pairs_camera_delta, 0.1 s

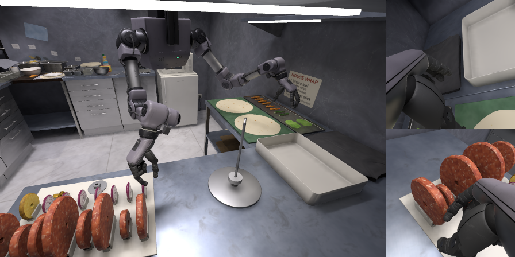R -149 168 610, 29 90 34, -77 43 -48, 15, tips 15 26 125, 22 67 125, 5 43 74, -11 40 66, -27 38 60. L 521 -146 1034, -1 87 50, -63 -39 67, 96, tips 15 12 123, 26 -105 124, 5 -106 125, -16 -106 122, -40 -102 103. Base. Camera 590, 1 -87 -50

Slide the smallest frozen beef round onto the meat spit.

R: position x=-28 y=+1 z=-19 rotation rx=-2.8 ry=+7.7 rz=+5.7 grip=+1 thumb thumb_x=+0 thumb_y=+0 thumb_z=+0 index index_x=+0 index_y=+0 index_z=+0 middle middle_x=+0 middle_y=+0 middle_z=-1 ring ring_x=+0 ring_y=+0 ring_z=+0 little little_x=+0 little_y=+1 little_z=+0 | L: position x=+0 y=+0 z=+0
